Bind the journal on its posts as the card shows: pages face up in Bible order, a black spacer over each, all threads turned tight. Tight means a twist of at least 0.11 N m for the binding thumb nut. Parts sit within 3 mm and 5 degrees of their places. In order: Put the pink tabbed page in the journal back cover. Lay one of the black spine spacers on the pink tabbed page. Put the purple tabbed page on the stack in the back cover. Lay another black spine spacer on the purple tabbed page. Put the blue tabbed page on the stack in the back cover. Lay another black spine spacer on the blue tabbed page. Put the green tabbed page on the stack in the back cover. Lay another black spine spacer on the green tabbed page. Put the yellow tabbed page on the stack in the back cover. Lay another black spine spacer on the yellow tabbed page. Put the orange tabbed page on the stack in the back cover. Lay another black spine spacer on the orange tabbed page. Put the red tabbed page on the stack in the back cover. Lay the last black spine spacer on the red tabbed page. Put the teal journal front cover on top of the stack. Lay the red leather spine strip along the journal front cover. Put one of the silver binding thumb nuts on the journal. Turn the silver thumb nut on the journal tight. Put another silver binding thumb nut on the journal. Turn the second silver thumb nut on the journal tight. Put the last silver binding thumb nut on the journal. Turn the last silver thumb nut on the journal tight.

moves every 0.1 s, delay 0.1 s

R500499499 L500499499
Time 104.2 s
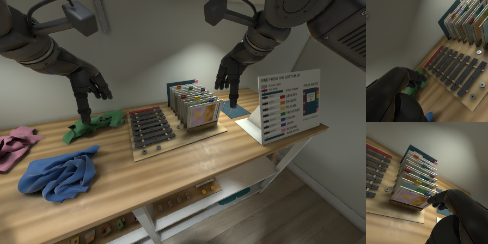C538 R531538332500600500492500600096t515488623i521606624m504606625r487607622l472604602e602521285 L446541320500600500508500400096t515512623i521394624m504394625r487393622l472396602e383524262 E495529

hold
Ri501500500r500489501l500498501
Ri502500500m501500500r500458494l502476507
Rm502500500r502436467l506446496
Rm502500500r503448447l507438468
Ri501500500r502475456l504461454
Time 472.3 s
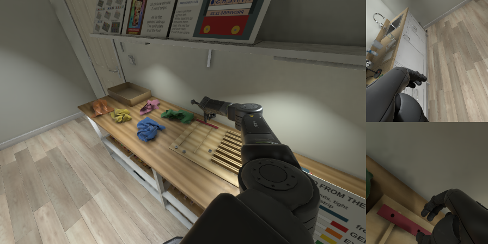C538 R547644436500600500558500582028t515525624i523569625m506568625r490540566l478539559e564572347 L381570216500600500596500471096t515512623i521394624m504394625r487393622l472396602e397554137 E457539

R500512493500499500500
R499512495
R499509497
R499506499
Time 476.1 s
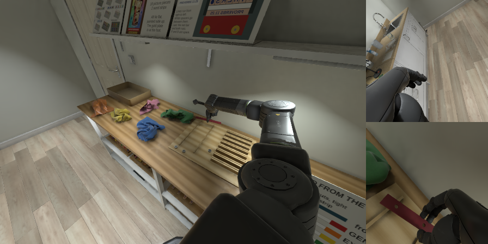C539 R546634424499600499534501594018t515530624i524563625m506563625r490542556l478542551e583564338 L382570216500600500596500471096t515512623i521394624m504394625r487393622l472396602e398554136 E457539

R505497496501500501500 B457492499
B450491499
B447491500
B447491500
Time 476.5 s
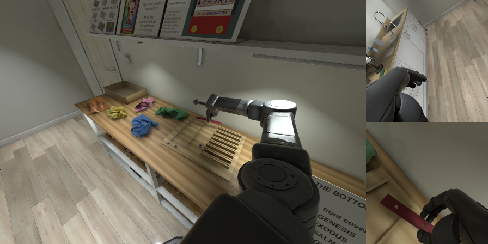C539 R546633424499600500534501594018t515530624i524563625m506563625r490542556l478542551e583563338 L382570216500600500596500471096t515512623i521394624m504394625r487393622l472396602e398554136 E457539

B449491500
B455492499
B463494499
B472495500
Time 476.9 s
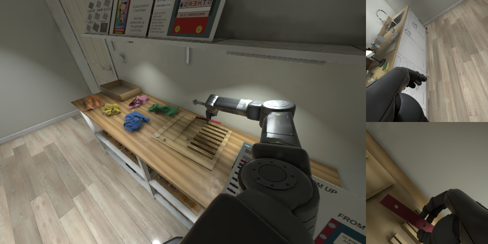C538 R545633424498600500534501594018t515530624i524563625m506563625r490542556l478542551e581564339 L381570216500600500596501471096t515512623i521394624m504394625r487393622l472396602e396554138 E457539

R496500502 B483497500
hold
hold
hold
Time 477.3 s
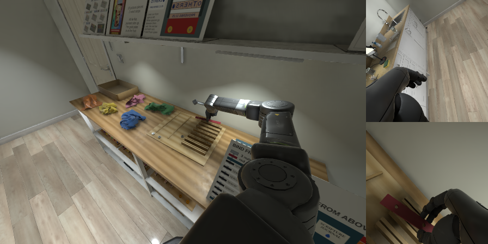C538 R544633425498600500534501594018t515530624i524563625m506563625r490542556l478542551e580564340 L381570217499600500596501471096t515512623i521394624m504394625r487393622l472396602e395554139 E457539

hold
hold
hold
hold
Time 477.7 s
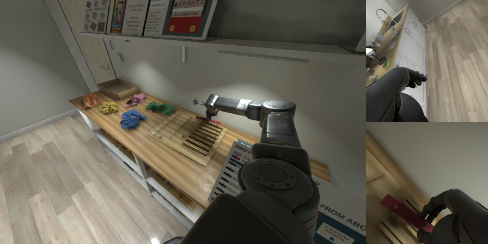C539 R546633424499600500534501594018t515530624i524563625m506563625r490542556l478542551e583564338 L382570216500600500596500471096t515512623i521394624m504394625r487393622l472396602e397554137 E457539

hold
hold
R502498495500499500500
R506496489500497500500
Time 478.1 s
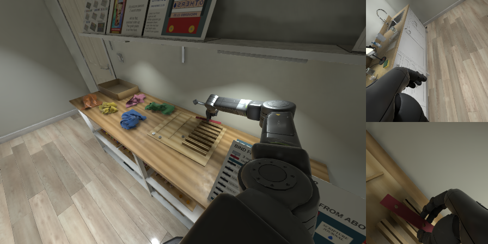C538 R546633424498600500534501594018t515530624i524563625m506563625r490542556l478542551e582564338 L381570216500600500596500471096t515512623i521394624m504394625r487393622l472396602e397554137 E457539

R510495482500492500500
R512496478500487500500
R514497476500484500500
R514497476500482500500
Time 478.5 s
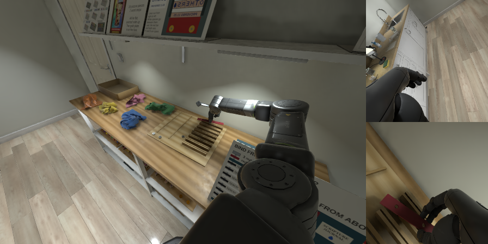C538 R549632418499600500524500597018t515530624i524563625m506563625r490542556l478542551e589560333 L381570216500600500596500471096t515512623i521394624m504394625r487393622l472396602e397554137 E457539

R513497475500480500500
R514498475500480500500
R515498474500481500500
R515498473500481500500
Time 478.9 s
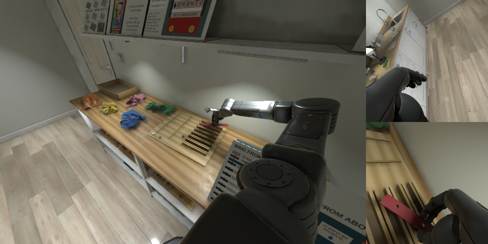C538 R555631408499600500498500600018t515530624i524563625m506563625r490542556l478542551e599554324 L381570216500600500596500471096t515512623i521394624m504394625r487393622l472396602e397554137 E457539

R515497472500480500500
R516498472499480500500
R515498472499481500500e512487478
R515498473500481500500e512491477
